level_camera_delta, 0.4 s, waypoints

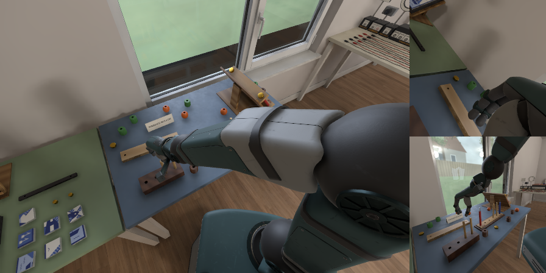R -171 555 312, -13 99 11, -75 -17 64, 26, tips 15 26 125, 24 67 125, 7 67 125. Base. Camera 1530, 0 81 59, 100 0 0

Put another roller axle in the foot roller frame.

R500609500500500500500t500500500i500500500m500500500 B500500500
